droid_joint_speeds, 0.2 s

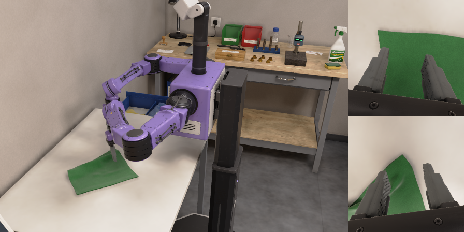R joints 89 8 86 89 -57 -105 -13, 443 65 268, 0 -1 -100, -80 -60 1, 48. L joints 99 85 73 141 -55 -111 42, 307 284 263, -13 5 -99, 76 64 -6, 48. Torso joints 744. Base. Camera -303 1505 1159, 26 -85 -46, -95 -30 2

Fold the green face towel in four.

[-0.12, -0.23, 0.04, -0.31, -0.06, -0.05, -0.42, 0.49, -0.35, -0.14, 0.13, 0.03, -0.21, 0.17, 0.37, 0.49, -0.001, 0.000, 0.000, 0.00]
